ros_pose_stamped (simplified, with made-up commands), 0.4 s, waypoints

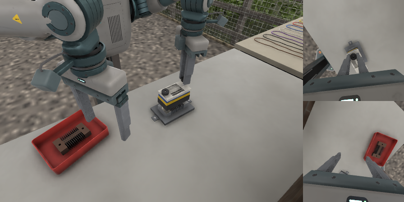R 648 -227 179, 0 -1 -100, -90 -44 0, 102. L 579 97 141, 0 0 -100, 95 -32 0, 24. Base. Camera 927 -278 512, -60 39 -70, 56 83 -1
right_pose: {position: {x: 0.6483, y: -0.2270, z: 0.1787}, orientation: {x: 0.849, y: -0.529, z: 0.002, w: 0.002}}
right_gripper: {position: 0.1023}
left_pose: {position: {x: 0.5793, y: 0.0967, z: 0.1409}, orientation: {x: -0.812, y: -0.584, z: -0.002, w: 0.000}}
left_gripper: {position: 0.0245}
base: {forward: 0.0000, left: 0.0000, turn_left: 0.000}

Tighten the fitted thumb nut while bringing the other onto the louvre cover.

right_pose: {position: {x: 0.6482, y: -0.2271, z: 0.1787}, orientation: {x: 0.849, y: -0.529, z: 0.002, w: 0.002}}
left_pose: {position: {x: 0.5790, y: 0.0968, z: 0.1313}, orientation: {x: -0.812, y: -0.584, z: -0.002, w: 0.000}}
left_gripper: {position: 0.0127}
